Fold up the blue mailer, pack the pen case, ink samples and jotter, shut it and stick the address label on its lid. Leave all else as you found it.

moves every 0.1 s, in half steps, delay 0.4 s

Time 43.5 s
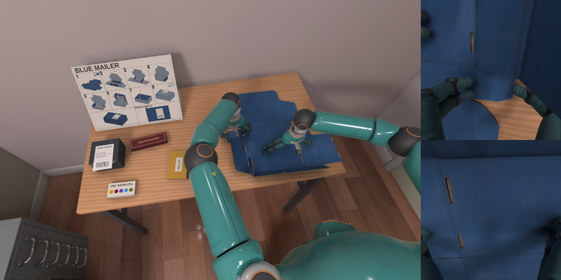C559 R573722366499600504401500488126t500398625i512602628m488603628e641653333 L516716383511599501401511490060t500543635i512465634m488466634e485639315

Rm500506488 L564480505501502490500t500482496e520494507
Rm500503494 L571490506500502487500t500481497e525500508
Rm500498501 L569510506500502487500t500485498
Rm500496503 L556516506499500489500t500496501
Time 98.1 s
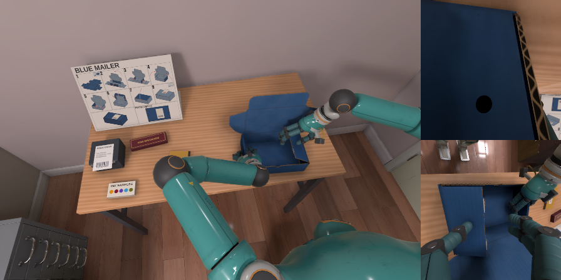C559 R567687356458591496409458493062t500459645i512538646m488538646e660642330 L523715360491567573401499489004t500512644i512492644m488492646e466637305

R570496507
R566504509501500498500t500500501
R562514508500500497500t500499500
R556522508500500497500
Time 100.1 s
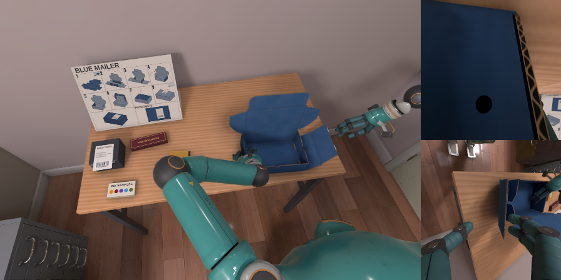C559 R622688363444583500418444489060t500460646i512538646m488538646e696638303 L523715360491568573401499489004t500512644i512492644m488492646e466636305

hold
hold
hold
R477520502503502503500
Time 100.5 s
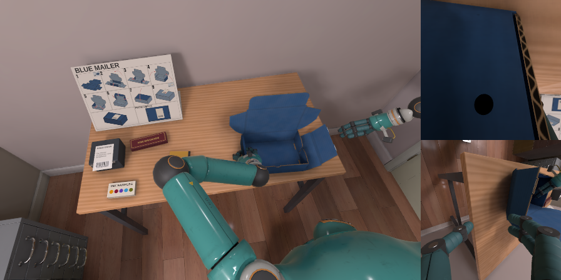C559 R627696367436577507424438484060t500460646i512538646m488538646e699642298 L523715360491567573401499489004t500512644i512492644m488492646e466637305

R456536502506504505500
R440522499505502504500
R430492498502500507500
R425476499501498508500
R425474496499498507500e477506527
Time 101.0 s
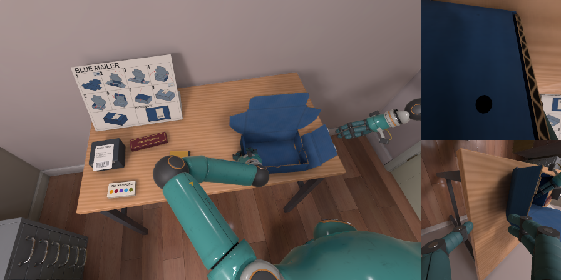C559 R624699367435576509424437483060t500460646i512538646m488538646e699643298 L524715360491567573401499489004t500512644i512492644m488492646e466637305

R423478495m500501500e473498532
R423482495500500497500
R421492493499502492500
R420502495500502487500
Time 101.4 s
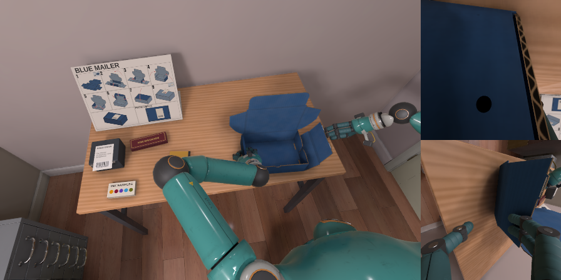C559 R607697367431572509428433482060t500460646i512538646m488538646e694648304 L524715360491567573401499489004t500512644i512492644m488492646e466636305

R430516496502502486500i500501501
R441524495501504483500
R454528495501504477500i500503501
R467532496502506473500
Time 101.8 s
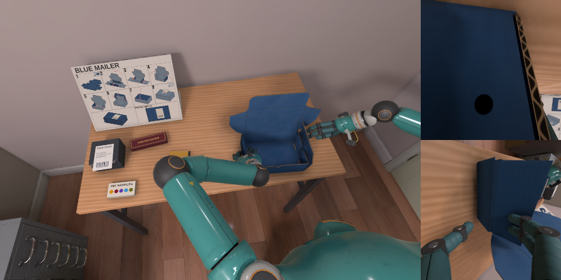C559 R590695365435576510424437483061t500460646i512538646m488539646e686647313 L524715359491567573401499489004t500512644i512492644m488492646e466636305

R480536499502506470500
R490534499502506467500i500502500
R497520500501504477500
hold
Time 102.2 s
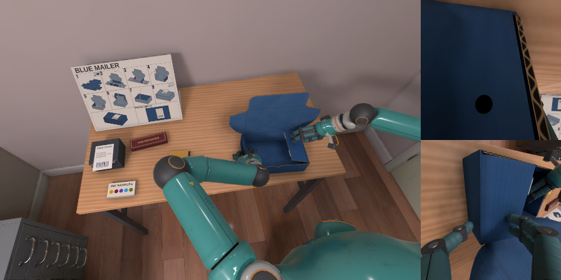C559 R580700364449585513414451485061t500460646i512538647m488539646e675648321 L523715360491567573401499489004t500512644i512492644m488492646e466636305

hold
Ri500499500
R499504502501502498500t500504500i500501500m500496500
R496508505504502495500t500505500i500500499m500495500
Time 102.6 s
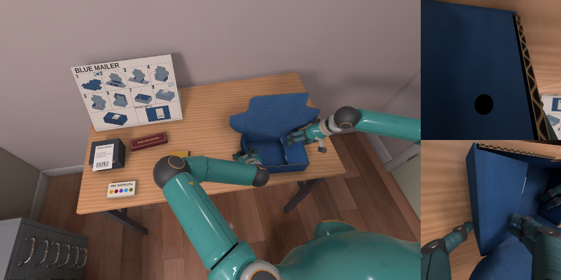C559 R579704364463592515407465487062t500460646i512541647m488539646e669647325 L523715359491567573401499489004t500512644i512492644m488492646e466636305

R492510506505502491500t500505500i500499500m500495500
R495516503510504485500t500505500i500499500m500495500
R498520499518504482500t500501499m500500501
R500518497521504484500t500506499i500495500m500497500
R501516496522506487500e488498508
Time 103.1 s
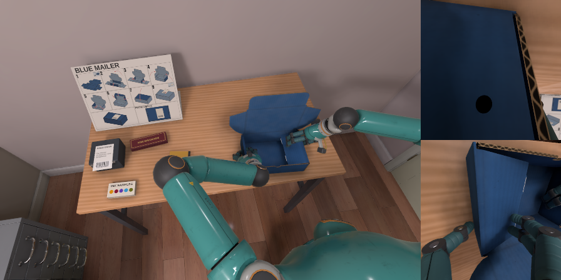C559 R579705365465592517407467487058t500464646i512542646m488535646e667647326 L523715360491567573401499489004t500512644i512492644m488492646e466636305

R502514494520506488500t500505499i500495500m500495499
R504514495522504490500t500505499i500494500m500496499
R504512495522504490500m500496500
R504512495521506491500t500504500i500495500m500497500
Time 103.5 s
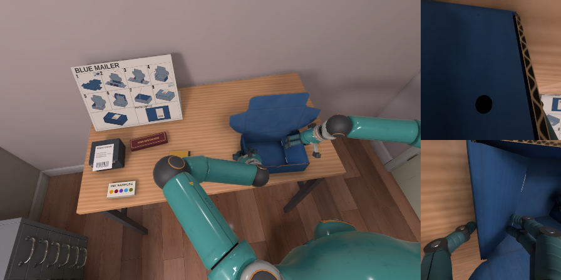C559 R579708365475593528403478487054t500466645i512541646m488534647e665647327 L523715359491567573401499489004t500512644i512492644m488492646e466636305

R504512495521506491500t500503500i500495500m500497500
R505512494521506491500t500503500i500495500m500497500
R505510494521506491500t500504500m500497500
R505510497519506493500i500496500m500497500
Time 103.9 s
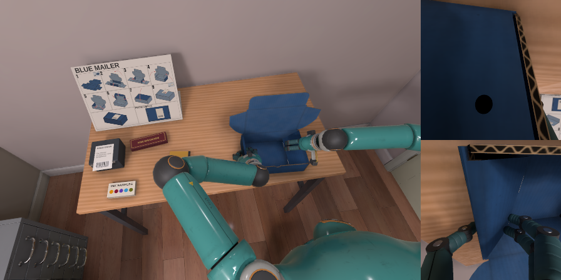C559 R580710364484588544402488488044t500472644i512536646m488529646e662648329 L524715359491567573401499489004t500512644i512492644m488492646e466637305

R505510497521506494500t500503500i500496500m500497500
R505508497520504496500t500504499i500495499m500496499
R505508497515502497500t500505499i500494499m500495499
R506508500510502498500t500505499i500493499m500495499
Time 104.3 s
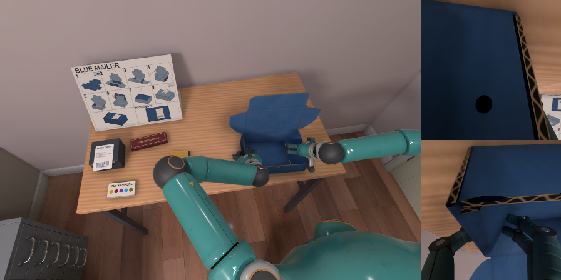C559 R581711363491581558401495491037t500475644i512533646m488526646e659651329 L524715359491567573401499489004t500512644i512492644m488492646e466637305

R506506500t500505499i500493500m500494499
R504504501t500505499i500493500m500493499
R504504501t500506498i500493499m500493498
R504504501t500507498i500493498m500492498
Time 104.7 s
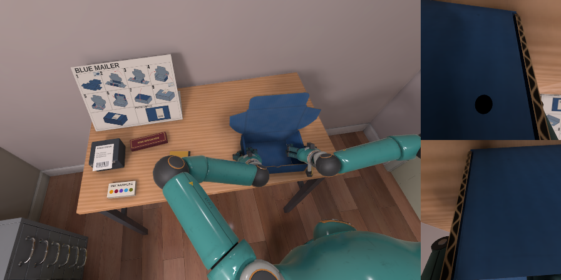C559 R582712362495572569400499493030t500479644i512530646m488523646e657655329 L524715360491567573401499489004t500512644i512492644m488492646e466637305

R506502502t500507498i500492498m500491498
Rt500508498i500491498m500490498
R505504504500504497500i500490498m500489497
R502504507500506494500t500509497i500490498m500488497
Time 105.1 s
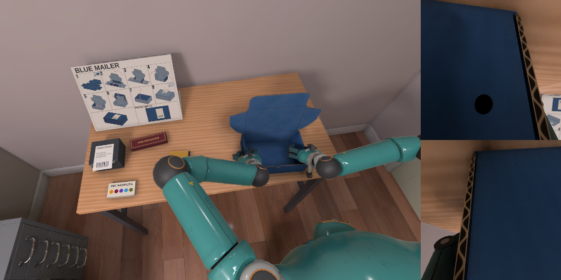C559 R582713362495571571400500493022t500483643i512526646m488520646e658655329 L524715359491567573401499489004t500512644i512492644m488491646e466637305

Rt500510496i500489497m500487496
Rt500511496i500488497
Rt500512495m500487496
Rt500513495i500488497m500486496
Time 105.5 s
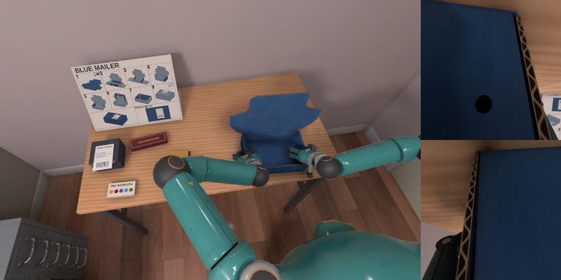C559 R583713362497571571400501495020t500485643i512525646m488519646e657655329 L524715359491567573401499489004t500512644i512492644m488491646e466637305

Rt500513494i500487496m500486495
hold
Rt500515493i500486496m500484494
hold
Rt500516493i500485496m500483494
hold
Rt500518491i500484495m500482493
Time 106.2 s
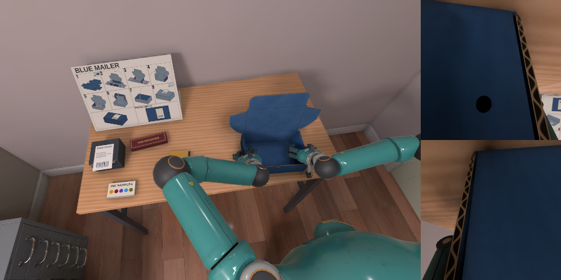C559 R583713362498571571400502495019t500485643i512524646m488519646e656655329 L524715359491567573401499489004t500512644i512492644m488492646e466637305

hold
Rt500519491i500482495m500481493
hold
hold
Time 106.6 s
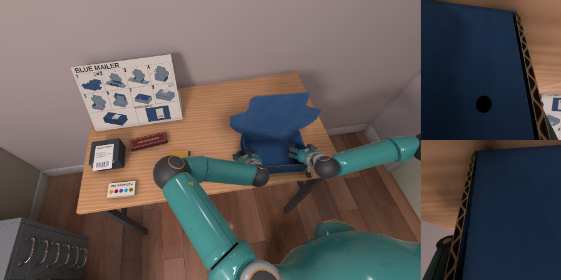C559 R583713362498571571400502495019t500485644i512524646m488519646e656655329 L524715359491567573401499489004t500512644i512492644m488492646e466637305

hold
R503504505
hold
Rt500520490i500485495m500481493
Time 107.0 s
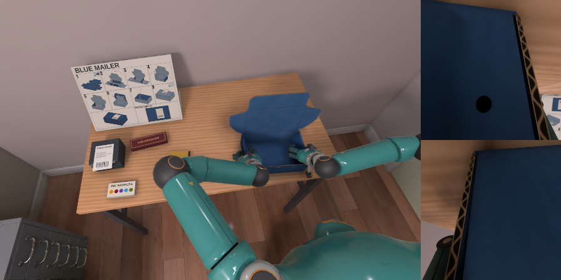C559 R583713362498571571400502495018t500486643i512523646m488518646e656655329 L524715359491567573401499489004t500512644i512492644m488492646e466637305

hold
hold
Rt500520490i500488496m500482493
hold
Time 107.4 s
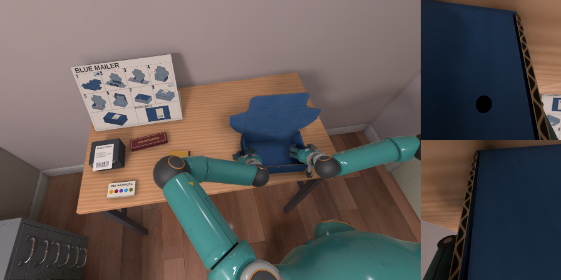C559 R583713362498571571400502496013t500487643i512519645m488516645e657655329 L524715359491567573401499489004t500512644i512492644m488492646e466637305

Ri500489496m500484494
hold
hold
R496504502504500501500t500513494i500493497m500487495
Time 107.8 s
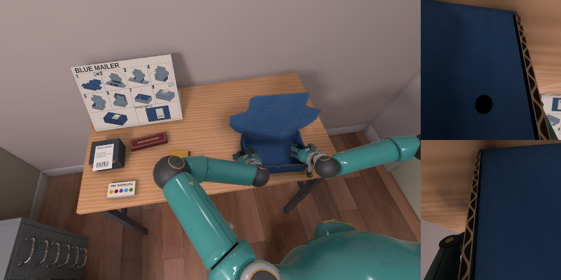C559 R584713363499571571400502496004t500491642i512512643m488512644e657655329 L524715359491567573401499489004t500512644i512492644m488492646e466637305

R497506500510500501500t500510496i500496499m500490497
R497514500510500501500t500508498i500498500m500493498
R497522500509500502500t500506498i500499500m500494498
R500528500510500501500t500505498i500501500m500495498
R500534500510500501500t500505498
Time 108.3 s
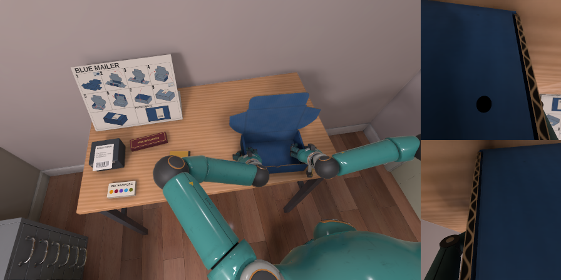C559 R584713363499570572400502496004t500491642i512512644m488512645e657656329 L523715359491567573401499489004t500512644i512492644m488492646e466637305

Ri500502501m500496499
Rt500504499
R502532501m500497499
Ri500501500
